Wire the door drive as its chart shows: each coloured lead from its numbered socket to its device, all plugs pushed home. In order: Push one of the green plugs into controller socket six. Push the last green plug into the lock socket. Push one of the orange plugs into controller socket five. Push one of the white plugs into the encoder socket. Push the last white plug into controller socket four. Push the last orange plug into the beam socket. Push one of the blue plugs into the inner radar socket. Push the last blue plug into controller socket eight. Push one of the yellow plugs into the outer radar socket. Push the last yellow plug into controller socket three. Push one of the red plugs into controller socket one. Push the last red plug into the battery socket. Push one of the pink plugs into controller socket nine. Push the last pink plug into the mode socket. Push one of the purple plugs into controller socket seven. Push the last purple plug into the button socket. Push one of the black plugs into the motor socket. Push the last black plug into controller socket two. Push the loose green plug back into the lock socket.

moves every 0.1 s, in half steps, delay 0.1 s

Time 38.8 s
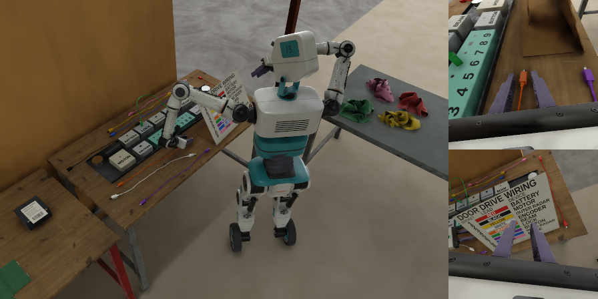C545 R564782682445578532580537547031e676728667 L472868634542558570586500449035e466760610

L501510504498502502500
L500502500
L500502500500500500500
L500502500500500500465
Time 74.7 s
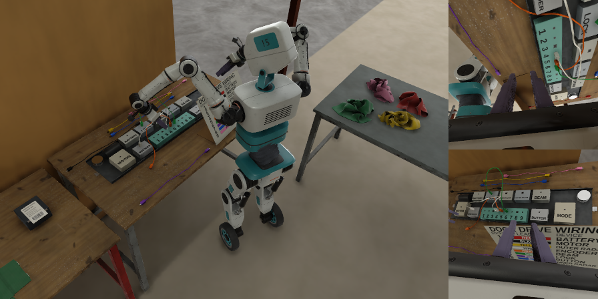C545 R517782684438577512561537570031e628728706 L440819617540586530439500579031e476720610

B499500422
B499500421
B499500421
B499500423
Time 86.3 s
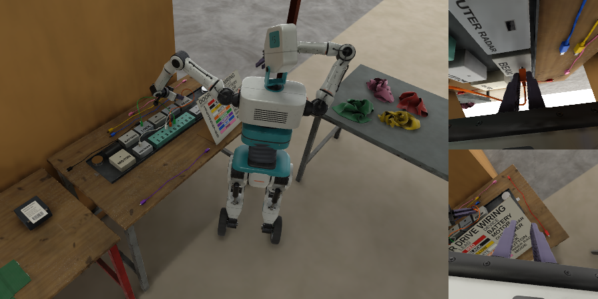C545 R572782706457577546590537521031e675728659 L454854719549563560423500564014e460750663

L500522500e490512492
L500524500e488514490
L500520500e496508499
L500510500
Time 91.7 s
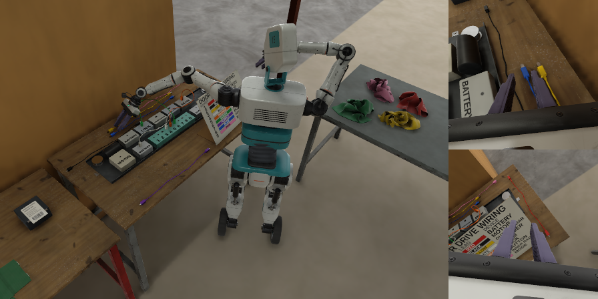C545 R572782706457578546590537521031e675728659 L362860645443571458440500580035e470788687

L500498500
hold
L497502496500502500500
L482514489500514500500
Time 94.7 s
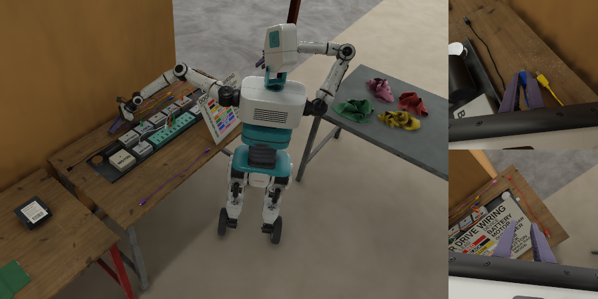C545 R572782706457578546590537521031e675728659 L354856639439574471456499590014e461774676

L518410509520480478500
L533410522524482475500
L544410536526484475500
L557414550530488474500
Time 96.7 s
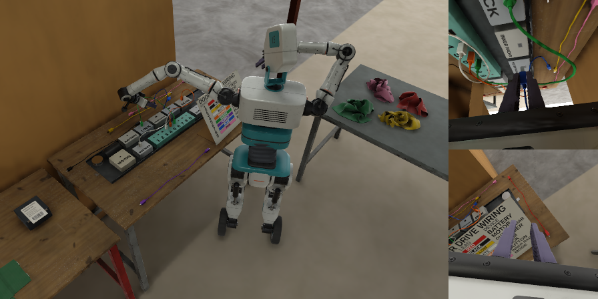C545 R572782706457578546590537521031e675728659 L416842674546570555423500564014e450763652

L500550500
L498526500
L498508500
hold
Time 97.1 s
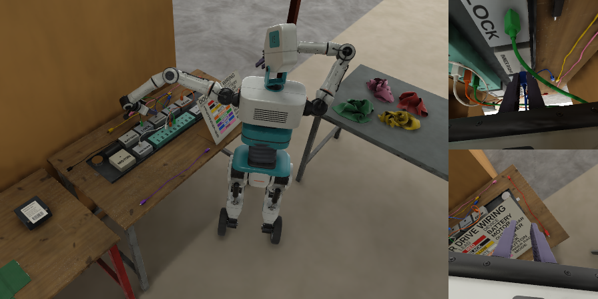C545 R572782706457578546590537521031e675728659 L416851674545570555423500564014e449766651

hold
hold
hold
L500506500
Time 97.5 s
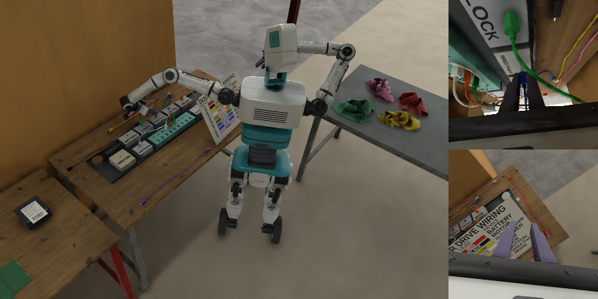C545 R572782706457578546590537521031e675728659 L416851674545570555423500564014e449766651

L500510500
L500514500
L500514500
L500516500
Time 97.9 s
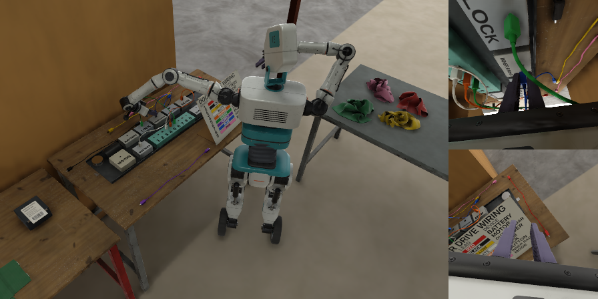C545 R572782706457578546590537521031e675728659 L416854674545570555423500564014e449768650

L500516500
L500512500
hold
hold
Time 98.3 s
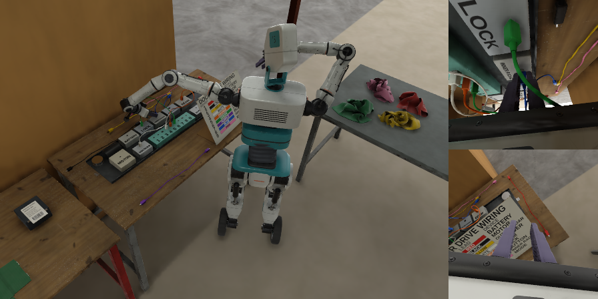C545 R572782706457577546590537521031e675728659 L416856674545570555423500564014e448769649

L500516500
L500526500
L500528500
L500520500
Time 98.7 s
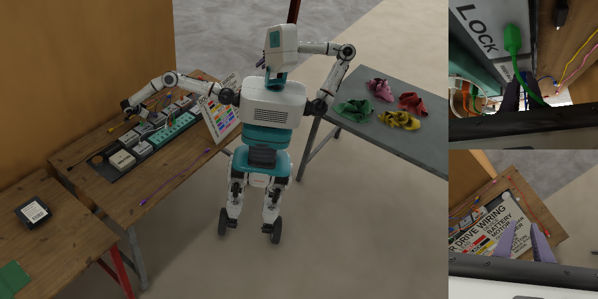C545 R573782706457577547590537521031e675727659 L416857674546570555423499564014e448770648

L500514498
L500506500
L500504500
hold
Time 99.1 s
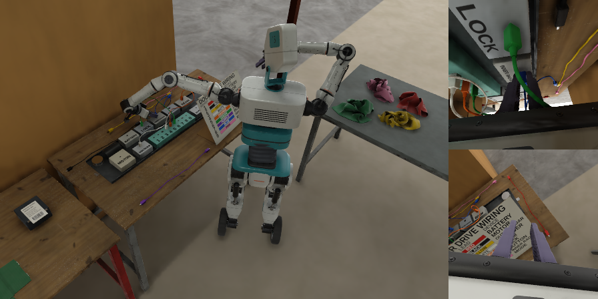C545 R572782706457578546590537521031e675728659 L416857674545570555423500564014e448770649

hold
L500504500498500500510
L500504500498500500508
hold
L500502500
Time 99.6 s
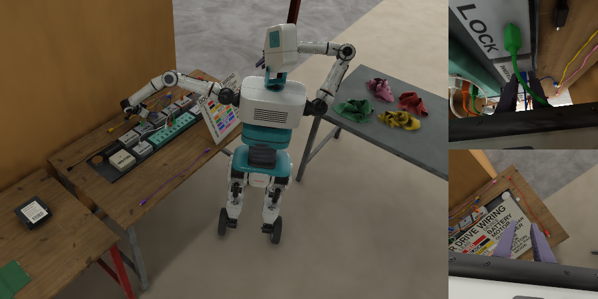C545 R572782706457578546590537521031e675728659 L416858674545571554423500564024e448770649

hold
hold
hold
hold
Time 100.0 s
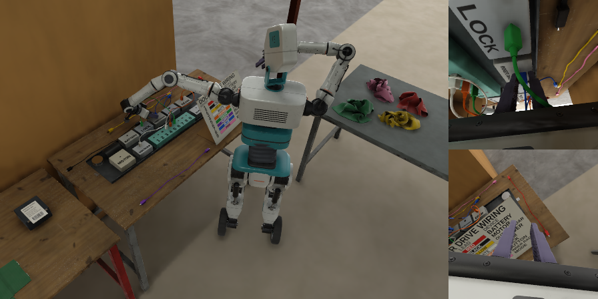C545 R572782706457578546590537521031e675728659 L416858674545571554423500564022e448769649

hold
hold
R501500504488510511500 L487478484
R504500509476520523500 L474454468500500502503
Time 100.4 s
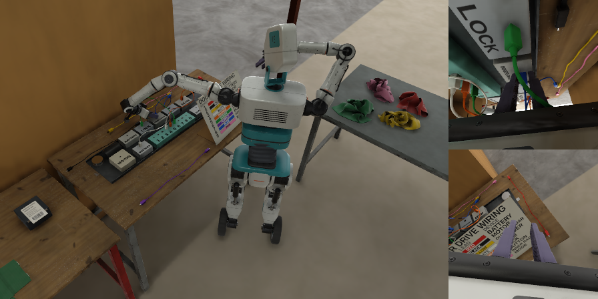C545 R572782706456578545590541517031e675728659 L415856673545571554423500564022e448769649

R515502513464532534500 L466436460501500506500
R527506513455540541500 L463422458501502514500
R536508509450546546500 L467414466502504532500
R544512504448550547500e563544480 L471410477503504546500e539408541
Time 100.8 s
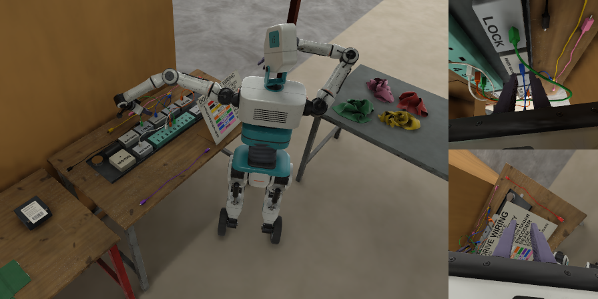C545 R577783709445576534573564476031e685737660 L407840664536576554424489565025e450763651

R551516498446550545500e565542469 L475412485503506557500
R556518493445550543500 L479420486502508563500
R557518491445548541500 L489426494505508566500
R559520489444548539500 L499426506507508566500
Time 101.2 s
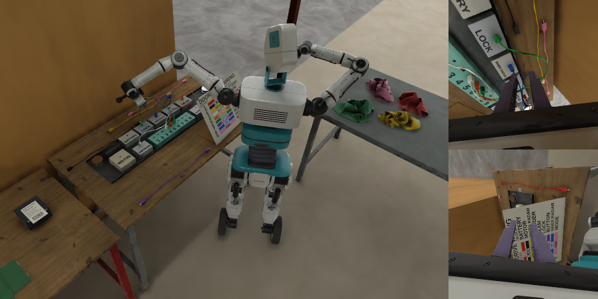C545 R589786708432568528531561427031e700747652 L403822662500583556441455567025e463742662

R562522486444548537500 L512430520508510564500
R564522484442548538500 L525434534510510561500
R564522484442548538500e548548430 L537440552507512560500
R566522485442548536500e540546425 L547444566505514556500
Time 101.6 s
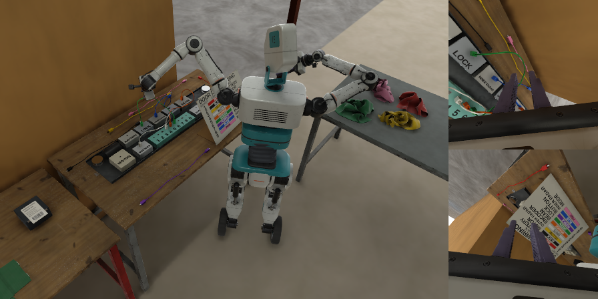C545 R603791705423558527485525404031e712759638 L408806669466570563475429566025e483727670

R566524485441546534500e535550426 L554450577500520551500
R566524483439546534500e530552423 L556458589495524548500
R568524481439546534500e522552422 L552472600490534545500
R568524481439546534500 L549486605486544541500
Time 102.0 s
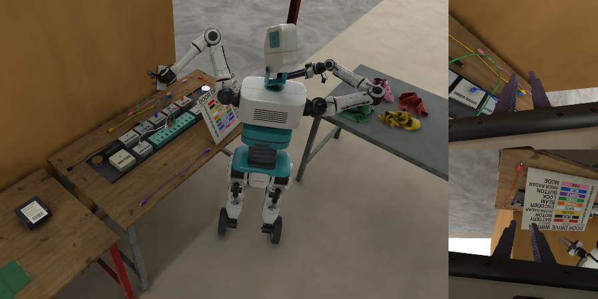C545 R618796701419550531452474416031e719770621 L419797688454557568515429569025e506724680

R566524481437544533500 L539500605483554540500
R566526481437544531500 L527514599483562538500
R568524483439544530500 L517530586484568536500
R566524483438544528500 L508544574488570535500
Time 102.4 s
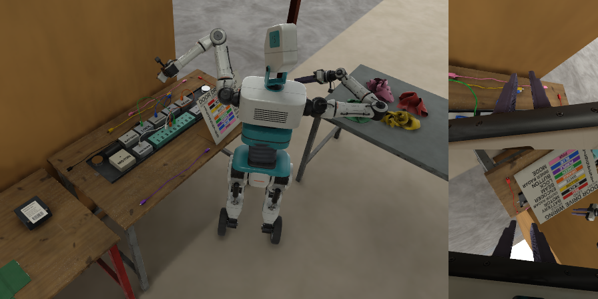C545 R633802697419545537442429459031e719781605 L426800710471556578563450559025e507730686

R566522483436544527500e490540447 L504556562490568534500
R564522485436544527500 L500566555492568532500
R564522485436542527500 L497578545496566531500
R564524485436542525500 L495590536500562531500
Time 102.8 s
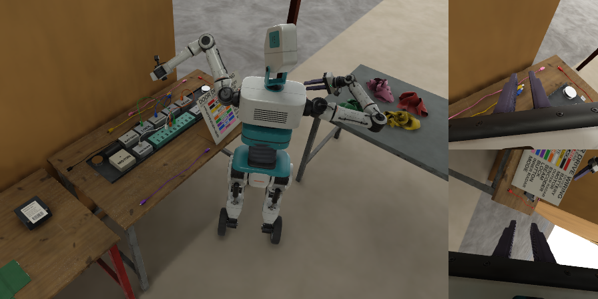C545 R648807693422547541456412517031e717789594 L426814723499557582594473519025e490742689

R562524486435542523500 L493600526499558529500
R562522486433542523500 L493608518501552524500
R560520486431542522500 L496616511502542520500
R559520489431542522500e501498506 L499618506503534518500
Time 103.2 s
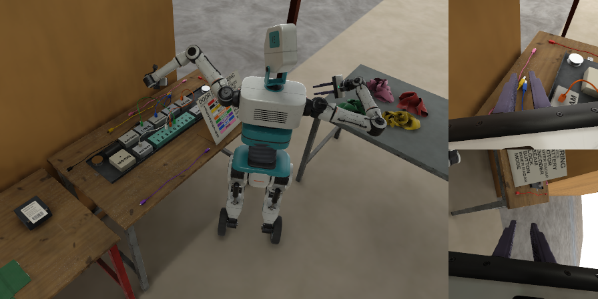C545 R662811690426554540485429569031e716789589 L425838728521558579598492480025e475760687

R555520489430540520500 L501608504503526516500
R551518490430538520500 L501590504500516512500
R543516492434534517500 L504564511499506506500
R535512493442530515500 L506540519
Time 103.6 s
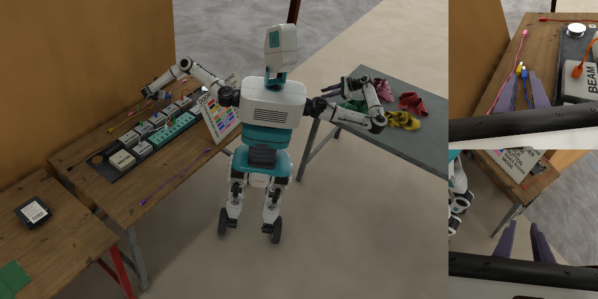C545 R673815688428562531517473595031e717786593 L426857730527558577594500466025e468773685

R522508496453524511500 L505518513
R512504498467518508500 L501506504
R504502499482510503500
hold
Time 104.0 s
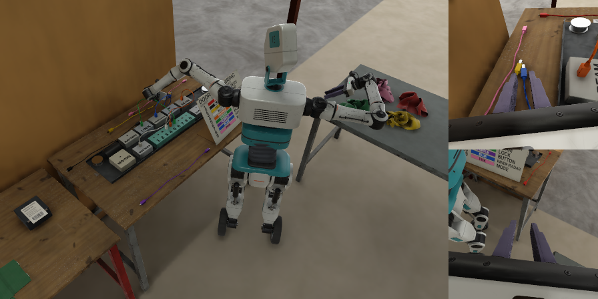C545 R676816687427564524532500595031e718784597 L427860732527559576594500467025e468775685

hold
hold
hold
L508514519
L513528538
